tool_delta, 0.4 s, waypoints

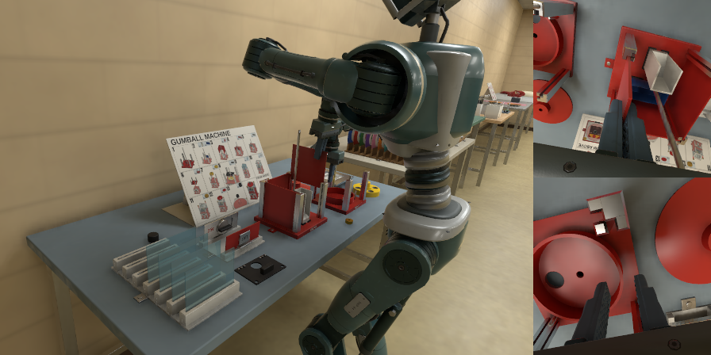R 268 449 1317, -1 100 1, -77 -1 64, 28. L 192 301 1114, -12 99 9, -64 0 -77, 3. Base. Camera 1255, 2 33 94, 100 -6 0

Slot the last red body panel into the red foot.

L509500565500500500497
